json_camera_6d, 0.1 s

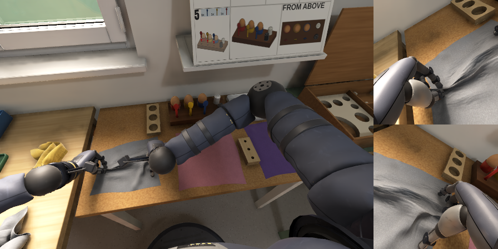R -138 139 649, -21 63 75, -17 -78 61, 72, tips 15 -12 123, 15 105 124, 6 44 74, -10 40 66, -21 39 59. L -318 167 624, 21 58 79, 18 77 -62, 0, tips 17 -38 124, 22 -52 123, 6 -44 74, -10 -40 66, -21 -39 60. Base. Head -10 52. Camera 609, 0 -62 -79
{"right": {"position": [-0.138, 0.139, 0.649], "rotation": [-0.963, 0.004, -0.268, -0.172, -0.776, 0.607], "gripper": 0.072, "thumb": [0.015, -0.012, 0.123], "index": [0.015, 0.105, 0.124], "middle": [0.006, 0.044, 0.074], "ring": [-0.010, 0.040, 0.066], "little": [-0.021, 0.039, 0.059]}, "left": {"position": [-0.318, 0.167, 0.624], "rotation": [0.962, -0.268, -0.060, 0.175, 0.768, -0.616], "gripper": 0.000, "thumb": [0.017, -0.038, 0.124], "index": [0.022, -0.052, 0.123], "middle": [0.006, -0.044, 0.074], "ring": [-0.010, -0.040, 0.066], "little": [-0.021, -0.039, 0.060]}, "base": [0.000, 0.000, 0.000], "head": [-0.174, 0.908]}

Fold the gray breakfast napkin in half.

{"right": {"position": [-0.138, 0.139, 0.649], "rotation": [-0.964, 0.003, -0.267, -0.171, -0.776, 0.607], "gripper": 0.074, "thumb": [0.014, -0.016, 0.120], "index": [0.015, 0.105, 0.124], "middle": [0.006, 0.044, 0.073], "ring": [-0.010, 0.040, 0.066], "little": [-0.021, 0.039, 0.059]}, "left": {"position": [-0.318, 0.167, 0.624], "rotation": [0.962, -0.268, -0.060, 0.175, 0.768, -0.616], "gripper": 0.000, "thumb": [0.018, -0.043, 0.123], "index": [0.021, -0.045, 0.119], "middle": [0.006, -0.044, 0.074], "ring": [-0.010, -0.040, 0.065], "little": [-0.021, -0.039, 0.060]}, "base": [0.000, 0.000, 0.000], "head": [-0.175, 0.908]}
